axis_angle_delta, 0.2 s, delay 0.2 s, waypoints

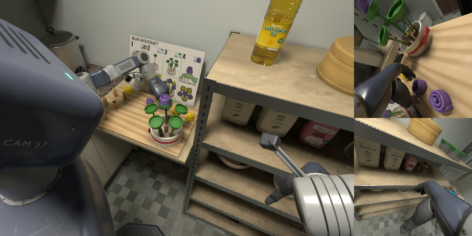R 422 -241 285, 9 14 -99, 98 -18 7, 96, tips 15 -12 123, 21 106 124, 4 106 125, -13 107 122, -28 104 102. L 534 399 50, 26 -2 -97, 10 100 0, 47, tips 15 -17 124, 24 -79 125, 7 -79 125, -10 -40 65, -21 -39 59. Base. Camera 97 -196 699, 47 50 -72, 75 -66 3

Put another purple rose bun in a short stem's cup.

right position: 0.0 0.0 0.0; rotation: -0.17 -0.44 -0.88 0.2; thumb: 0.0 0.0 0.0
left position: 0.1 0.1 -0.6; rotation: -0.82 0.56 0.07 0.6; gripper: 2.2; thumb: 0.1 -0.9 -0.1; index: 0.0 0.7 0.0; middle: 0.0 0.7 0.0; ring: 0.0 0.0 -0.2; little: 0.0 0.0 -0.2
base: 0.0 0.0 0.0
